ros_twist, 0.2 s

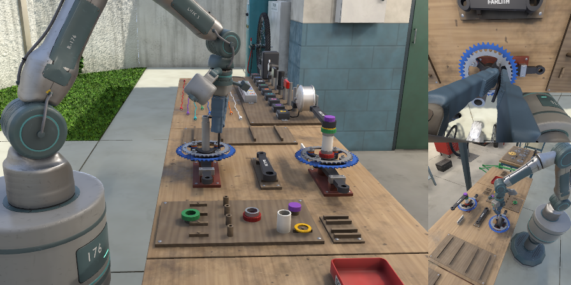R 363 389 138, -6 0 -100, -1 -100 0, 4. Base. Camera 680 -838 513, -24 92 -32, 97 26 0

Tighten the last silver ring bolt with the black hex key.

twist: {linear: {x: -0.002, y: 0.001, z: -0.016}, angular: {x: -0.01, y: 0.02, z: -0.22}}
gripper: {position: 0.000}
cmd_vel: {linear: {x: 0.000, y: 0.000}, angular: {z: 0.00}}
